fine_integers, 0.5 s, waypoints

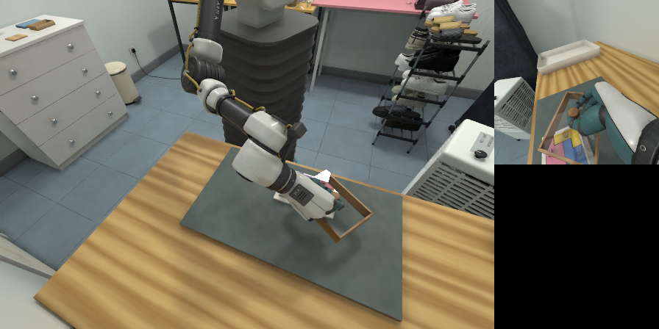R 548 -348 106, 17 72 -67, 97 -23 -1, 9, tips 15 31 124, 15 64 126, 7 45 63, -10 42 56, -22 41 51. Base. Camera 632 -685 569, -49 43 -76, 69 73 -4
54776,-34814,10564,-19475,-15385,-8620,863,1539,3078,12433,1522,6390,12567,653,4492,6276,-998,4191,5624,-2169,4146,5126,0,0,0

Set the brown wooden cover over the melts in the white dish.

47586,-32442,9960,-14217,-19268,-6163,0,1630,4258,12082,1746,5241,12180,651,4494,6269,-1046,4144,5673,-2118,4105,5157,0,-1,-2
